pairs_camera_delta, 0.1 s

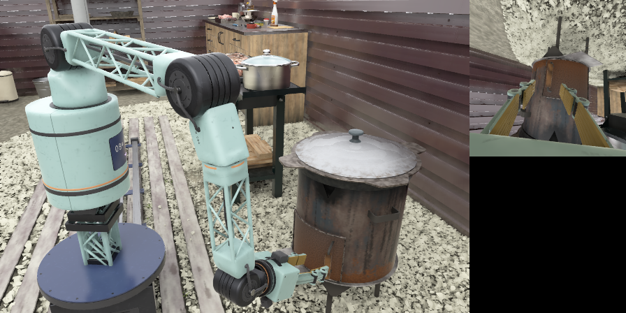R 232 334 1143, 67 9 73, -69 -28 67, 70. Base. Camera 1052, -2 -92 -40

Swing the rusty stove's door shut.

position x=-15 y=-5 z=-18 rotation rx=+0.3 ry=-0.6 rz=-0.2
